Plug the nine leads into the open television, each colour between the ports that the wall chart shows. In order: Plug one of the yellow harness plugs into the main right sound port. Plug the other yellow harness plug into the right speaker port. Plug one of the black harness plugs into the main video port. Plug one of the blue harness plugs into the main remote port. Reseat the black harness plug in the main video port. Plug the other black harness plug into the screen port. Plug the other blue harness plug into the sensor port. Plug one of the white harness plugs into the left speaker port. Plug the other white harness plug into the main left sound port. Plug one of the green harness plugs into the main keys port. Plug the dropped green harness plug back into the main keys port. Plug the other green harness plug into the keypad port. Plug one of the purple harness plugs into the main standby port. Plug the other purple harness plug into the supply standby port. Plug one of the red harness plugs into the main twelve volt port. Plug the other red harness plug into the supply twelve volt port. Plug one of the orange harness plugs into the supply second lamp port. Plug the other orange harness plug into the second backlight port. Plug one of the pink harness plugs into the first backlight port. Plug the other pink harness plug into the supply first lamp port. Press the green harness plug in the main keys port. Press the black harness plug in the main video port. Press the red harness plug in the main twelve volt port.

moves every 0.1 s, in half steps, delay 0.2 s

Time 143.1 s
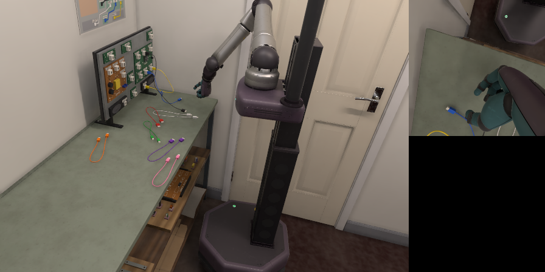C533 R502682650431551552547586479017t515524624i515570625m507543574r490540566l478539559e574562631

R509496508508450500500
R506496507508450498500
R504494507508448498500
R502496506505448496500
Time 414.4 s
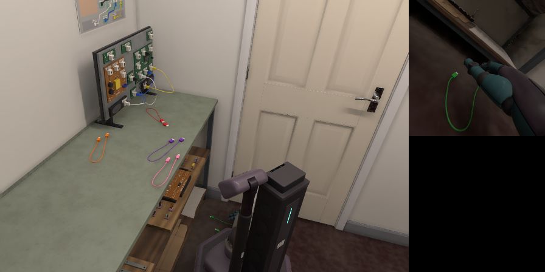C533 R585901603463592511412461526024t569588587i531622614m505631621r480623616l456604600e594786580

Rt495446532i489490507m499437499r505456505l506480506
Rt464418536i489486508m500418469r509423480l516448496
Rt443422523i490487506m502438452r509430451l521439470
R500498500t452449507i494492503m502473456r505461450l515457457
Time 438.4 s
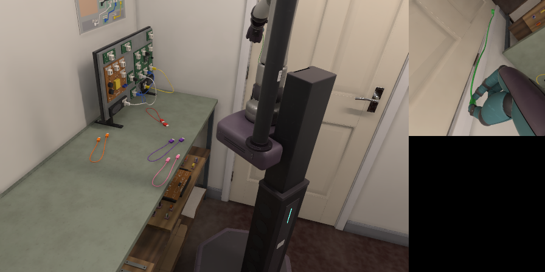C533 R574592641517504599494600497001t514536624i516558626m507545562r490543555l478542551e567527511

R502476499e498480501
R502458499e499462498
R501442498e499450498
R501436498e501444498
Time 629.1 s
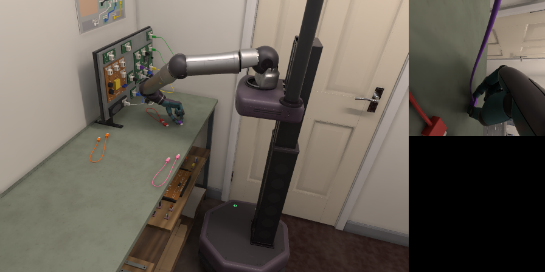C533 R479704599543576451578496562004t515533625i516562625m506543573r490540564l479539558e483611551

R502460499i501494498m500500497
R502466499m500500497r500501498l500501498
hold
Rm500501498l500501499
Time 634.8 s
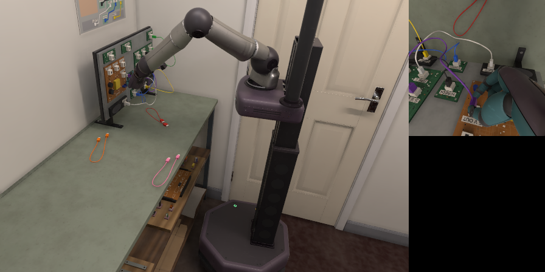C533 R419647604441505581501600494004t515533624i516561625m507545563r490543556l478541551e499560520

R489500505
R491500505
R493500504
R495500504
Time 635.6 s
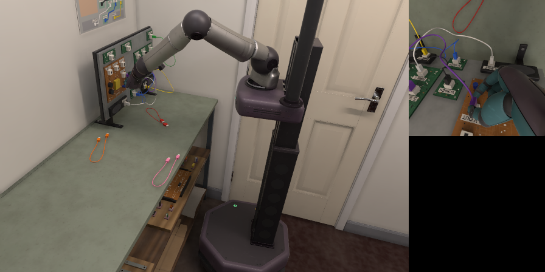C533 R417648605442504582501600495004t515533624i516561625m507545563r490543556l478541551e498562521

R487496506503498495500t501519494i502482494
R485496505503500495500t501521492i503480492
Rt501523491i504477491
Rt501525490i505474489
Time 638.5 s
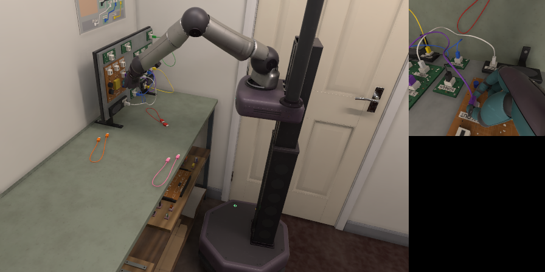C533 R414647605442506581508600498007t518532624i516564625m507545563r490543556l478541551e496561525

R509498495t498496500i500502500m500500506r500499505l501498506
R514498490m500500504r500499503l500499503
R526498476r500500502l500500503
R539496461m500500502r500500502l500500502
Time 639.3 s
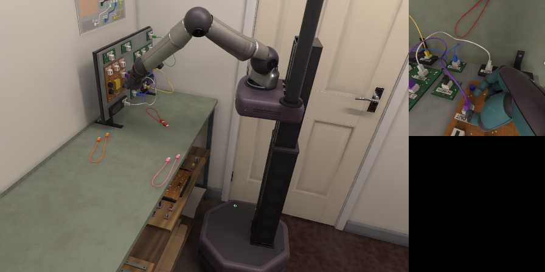C533 R420647599442506581508600498016t515525624i515569625m507544571r490541563l478539558e502559517

Rm500500502l500500501
Rm500500502r500499501
hold
R502498501
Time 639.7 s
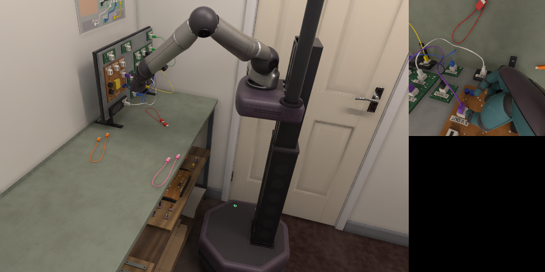C533 R423647595442506581508600498016t515525624i515569625m506543573r490541565l479540559e504558514

R510502497502496499500t500499500
R520506490504490499500
R526512482507480496500
R519514480510470493500
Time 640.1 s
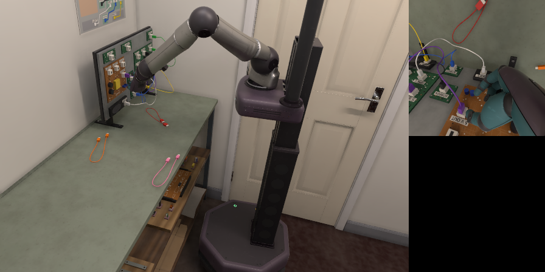C533 R424647594441506580508600499017t515524624i515569625m506543574r490540566l478540560e504559512

R509516481512460490500
R501518483511456488500
R499520484511454486500
R499522484510454484500
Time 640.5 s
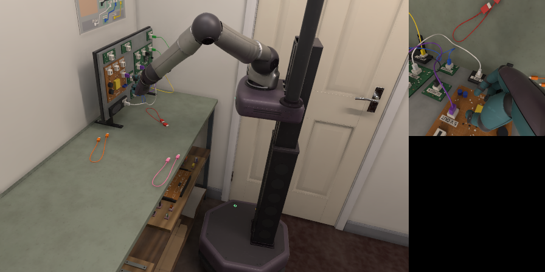C533 R425650590427504568512599507017t515524624i515569625m506543574r490540566l478540560e507563505

R501526481509452481500e499530482
R503528482508454479500e494520495
R503532480506454477500
R506534484505456475500
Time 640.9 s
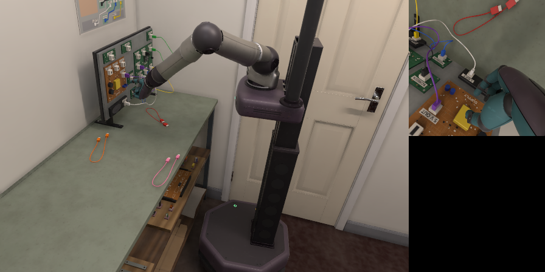C533 R424654586412510547519597516017t515524624i515569625m506543574r490540566l478540560e507568501

R509536483505458474500
R514538485503460470500
R519540486503460468500
R521542487502462466500
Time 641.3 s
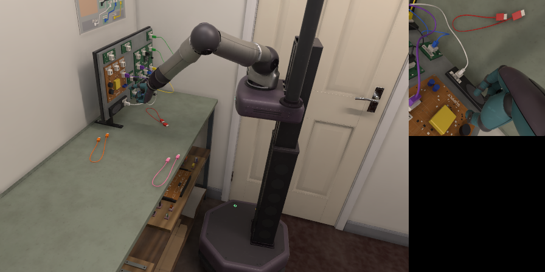C533 R425660582406522525528593524017t515524624i515569625m506543574r490540566l478540560e505568504

R524542489504464465500
R526542490504464463500
R530540495503466461500
R533540499503468460500
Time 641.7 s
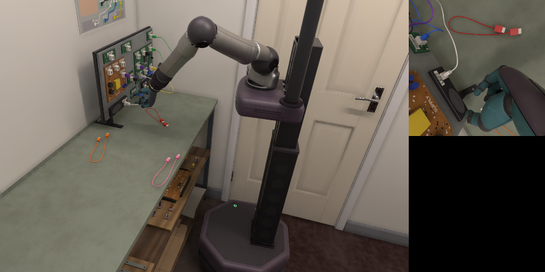C533 R428668579408540506539586533017t515524624i515569625m506543574r490540566l478540560e502564511

R536540502504470459500
R539540503506472457500
R543540506508474456500
R545536510508476456500
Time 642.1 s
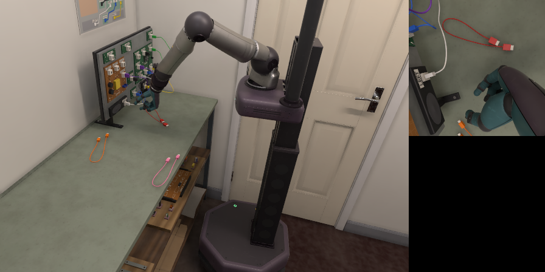C533 R434675578420559492551575543017t515524624i515569625m506543574r490540566l478540560e499564516

R548534515508478456500
R547532517509480453500
R549530519509480453500
R548526521511482453500
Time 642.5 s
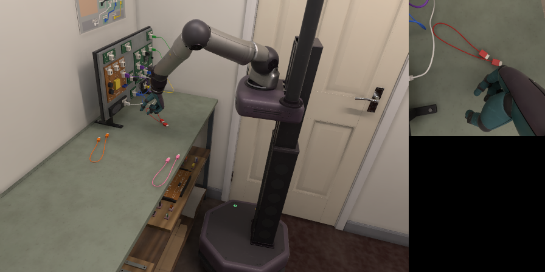C533 R442682579438577486561559553017t515524624i515569625m506543574r490540566l478540560e497571513

R549524523513484454500
R550522527513484454500
R548518529515486454500
R548516529515486454500
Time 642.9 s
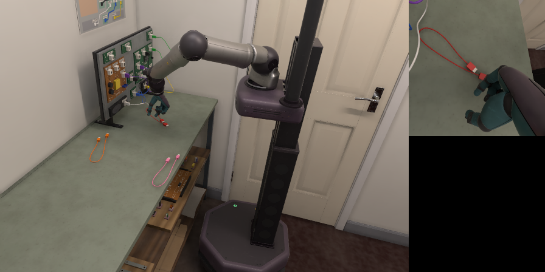C533 R450687583462591487568538563017t515524624i515569625m506543574r490540566l478540560e496580511

R547514532518488455500
R547512532520488454500
R545516531519490459500
R538524524516492468500
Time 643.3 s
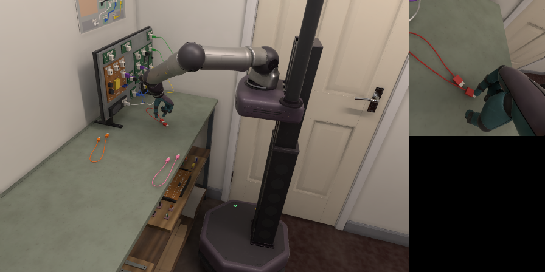C533 R459690588487599493570514570017t515524624i515569625m506543574r490540566l478540560e495590509

R530526516511496480500
R519518509505498490500
hold
R505502503
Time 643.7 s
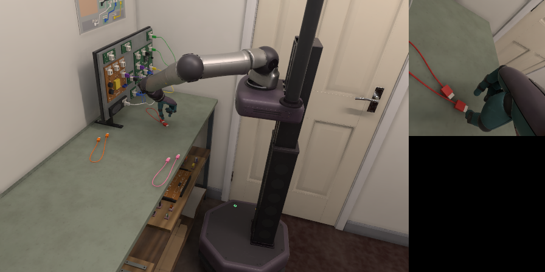C533 R464694591502600501568498573017t515524624i515569625m506543574r490540566l478540560e494598509

hold
hold
R524490495496498495500t500496500i500504500
R549480490490494488500
R580474480483490478500t500497500
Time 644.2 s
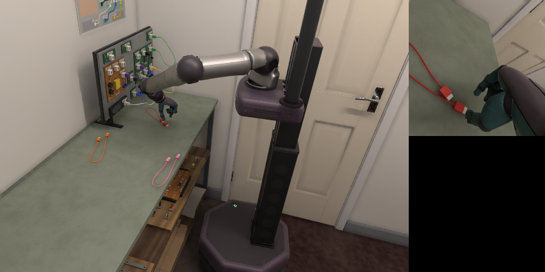C533 R465694591503600501568498573017t515524624i515569625m506543574r490540566l478540560e494598509

R599476477478488469500
R605484475475486464500e508474491
R601492476473486460500e502484499
R584498481473486460500
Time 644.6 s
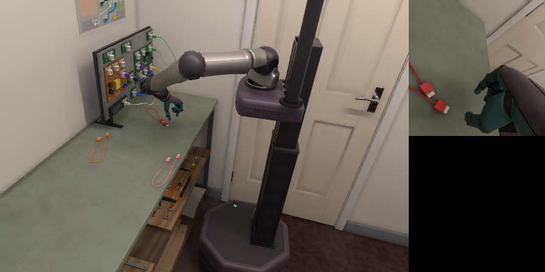C533 R477690587515599492564496577022t515521624i515573625m506543574r490540566l478540560e496592506

R563502487473486460500
R525508499473486460500e479534529
R486514508473486460500
R435518521478488467500
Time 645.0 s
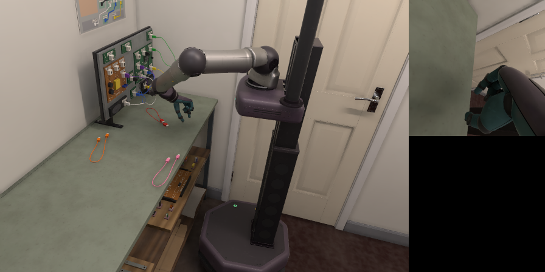C533 R491690584537591480557495582023t515521624i515573625m506543574r490540566l478540560e495592509

R399520532482490474500
R376518539487494483500e460588597
R372516540e468586601
R387512534
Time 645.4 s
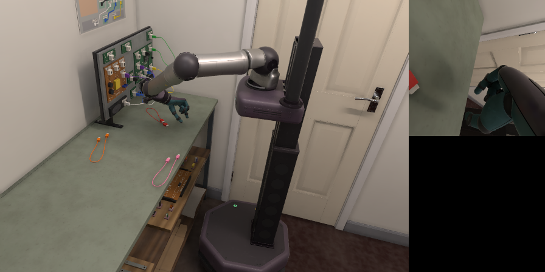C533 R481692587554579473550495587023t515521624i515573625m506543574r490540566l478540560e488603522

R407510526
R443506517
hold
hold
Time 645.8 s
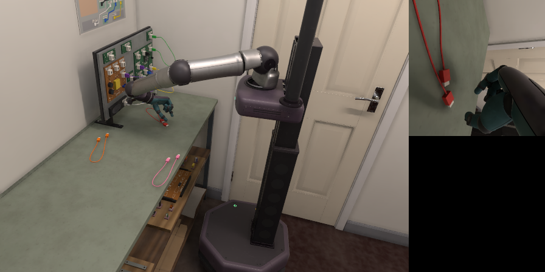C533 R463694592557577472549496587023t515521624i515573625m506543574r490540566l478540560e485612536

hold
hold
R499528502497500497500
R495554504494500493500
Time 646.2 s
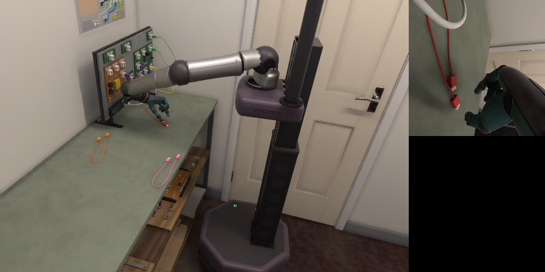C533 R461694593557577471549496587023t515521624i515573625m506543574r490540566l478540560e484613537

R497566505
R499554504t500506500i500495500
R502532501
R502516499500500500500i500495500
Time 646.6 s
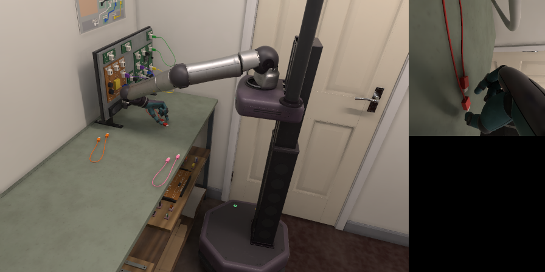C533 R460703593559575470549497587021t515521624i515572625m506543574r490540566l478540560e485620544

Rt501504500i500495500
Rt502504500i500495500
Ri500494500
Rt502505500i500493499
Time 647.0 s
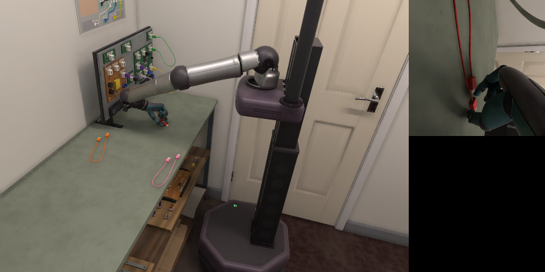C533 R460705593559574470549497587014t513526624i515568626m506543574r490540566l478540560e485622546

Ri501492499
R504502501t502505500i501492499
R504496501t503505500
R504486501t502505500i501492499
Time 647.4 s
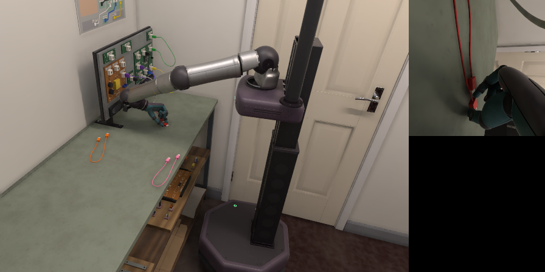C533 R460705593560574470549496587009t513529624i515565626m506543574r490540566l478540560e485622546

R502472499t502500500i501495500
R502460499t501505499i501495499l500500499
R502466501t501508497i501493497m500500497r500500497l500500497
R502478501t501508498i501495498l501500497
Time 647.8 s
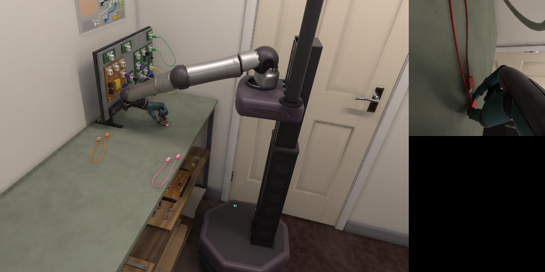C533 R460701593559575470549497587007t514530625i516560626m506543574r490540566l478540560e485619544

Rt501509498i501494498m500500497r500500497
Rm500500497r500500497l501501498
Rm500500497l500500498
hold
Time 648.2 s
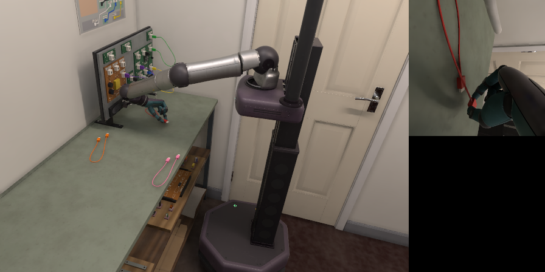C533 R460699593559575470549497587006t514531624i516561626m506544570r490540562l479540556e484617542

R514498492t501511497i501489497m500500497r500501498l500500498
R536498475t501514496i502486496m500500497r500501498l500501498
R560496451m500500497r500501497
R580494432t502515496m500500497l500501498
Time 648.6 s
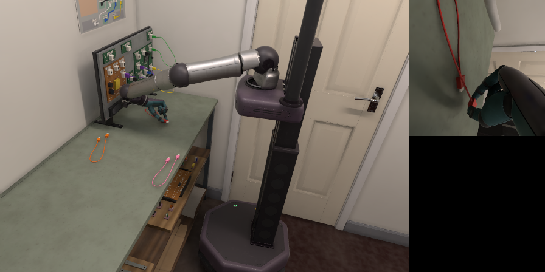C533 R462699592559574469549497587005t514532624i516560626m506544567r490541560l479540554e485617540

R577478437501500502500t502516495i502486495r500501498l500501498
R560454463501504504500t503519494i502483494m500501498
R539422490505512511500t503521493i503480492r499501499
R528392510508520519500t504524492i504478491m500501499r499501499
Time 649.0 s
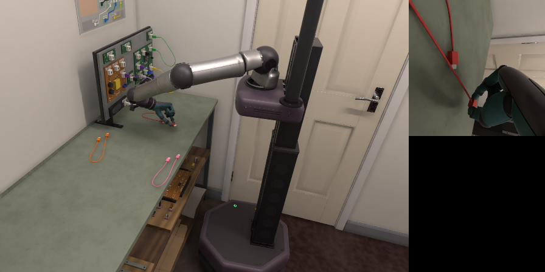C533 R473696582558575469549497587005t513532624i516560626m506544564r490542557l478542552e488610523

R527372515511528524500t505526490i505475489l500500499
R528362517513532530500t505528488i502473487r500501499
R527360519514534531500t509526489
R525364522514534531500t511527489
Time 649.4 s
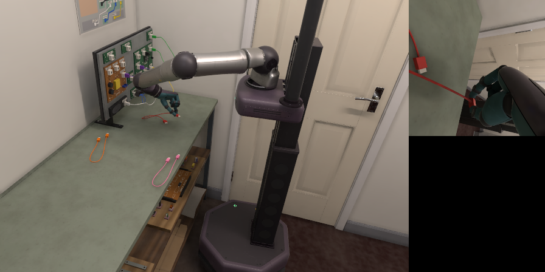C533 R477678583545583467561499579003t509534624i518559626m506545563r490542556l478542551e490594517

R522372525514534531500t511524491i503477490e529406485
R520378525514534531500t511521493i502480492e530418487
R518386524514534531500t509519494i502483494m500500499
R516392525514534531500t506518494i503485495
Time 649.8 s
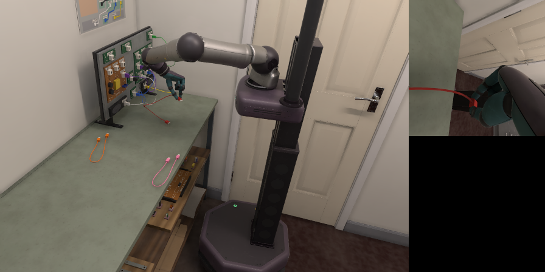C533 R479657587522592468574506567005t513532624i516559626m506545563r490543556l478542551e495577514

R514398525514534531500t503514496i501488496
R510404526514534531500t502514496
R508410527514534531500t501514496
R506418527514534531500i501487495
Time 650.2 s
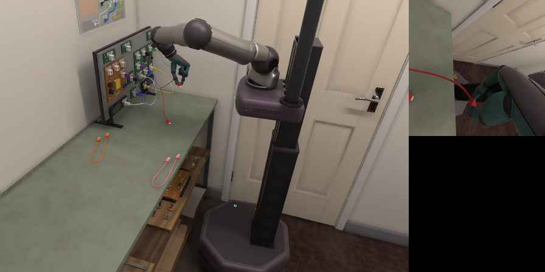C533 R480640591499596473584515552005t516532625i516560626m506545562r490543556l478542551e500566512

R504424528512534532500e522464498
R500430529512534534500
R499436532514536533500
R497442530514536533500
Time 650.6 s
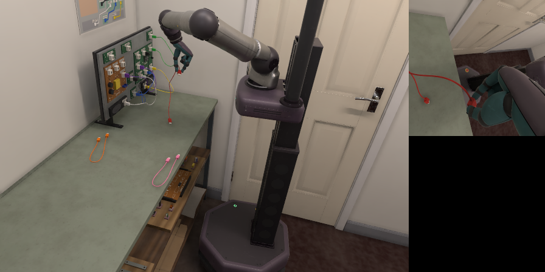C533 R479628595477596482589528537005t516532625i516560626m506545562r490543556l478542551e504559512

R495448531514536533500
R493454531514534531500t500515495i502487496
R489460533514534533500
R487466533514534533500
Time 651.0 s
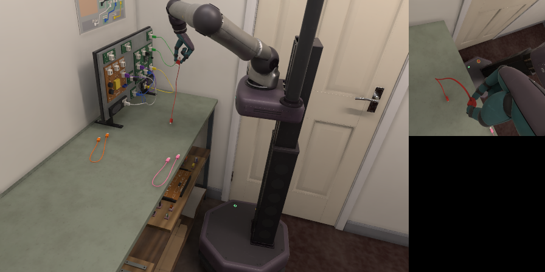C533 R477619601458591497588542522005t516532625i516560626m506545562r490543556l478542551e507555511

R484472532514534533500
R483478532514534533500
R481484533514534533500
R477490534514534533500
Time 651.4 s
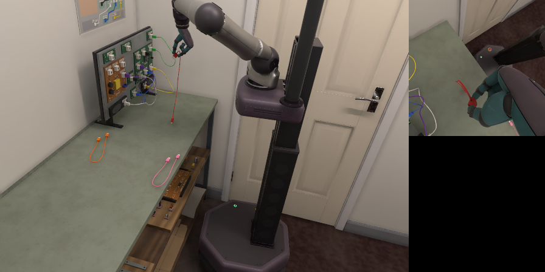C533 R474614606443581513582556510005t514533624i515561626m506545562r490543556l478542551e508555510

R475496535514534533500
R473502535514534533500
R472508538514536533500t501513496i502485495
R467514537514534533500t502514496i503484495
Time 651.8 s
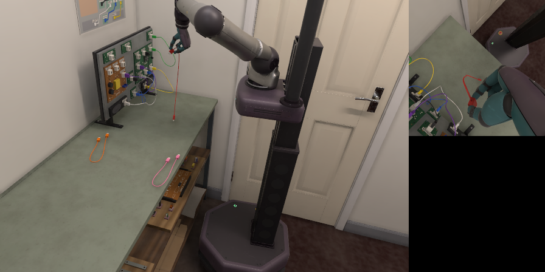C533 R469612612434568531571570500005t514533624i515561626m506545562r490543556l478542551e507557509

R463518538514534533500e477546494
R461524539514534533500t502517494i503482493
R458532540514534533500t502520493i503480492m500500501
R456538540514534533500t503523491i504477490
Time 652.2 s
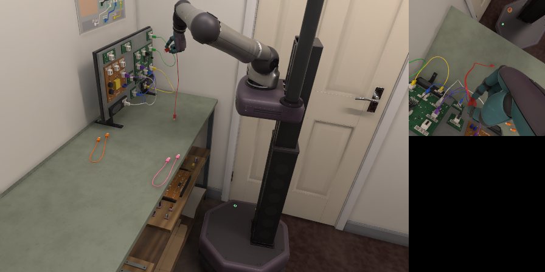C533 R463614619430552549557582493005t514532624i516560626m506545562r490543556l478542551e504564508

R452544542514534533500t503526490i504476490
R448548543514534533500t504528489i505473488
R444554544514534533500
R440558545512534534500
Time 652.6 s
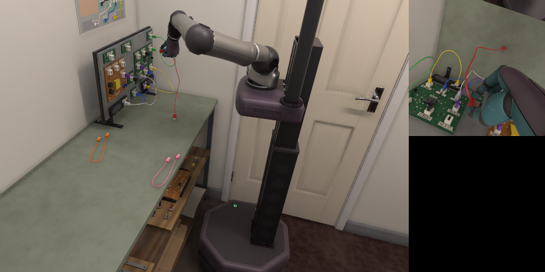C533 R455620626434535566539591491004t512533624i519559626m506545563r490543556l478542551e500574508

R438562544512534532500t508527489
R440564543511530530500
R441562541512528528500
R444556537511524524500
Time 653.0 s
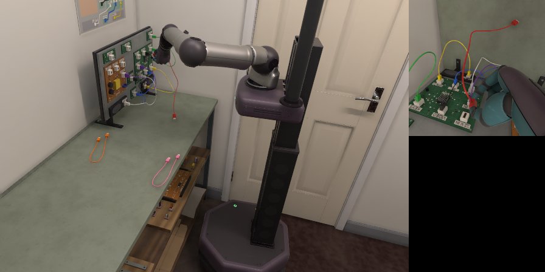C533 R445629634443519580521597492004t511533624i517559626m506545563r490543556l478542551e495586510

R446546535508520521500
R450532534506514515500t509527489
R455516530503508510500e481540535
R460500528502504506500t509524491i503477490
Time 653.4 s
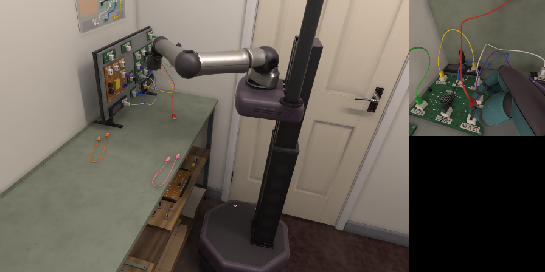C533 R436637640452508587508600496004t511533624i517559626m506545563r490543556l478542551e491597515

R471494521t507517495i501484495m500500499
R483492513t506514496i501488496
Rt504514496
hold
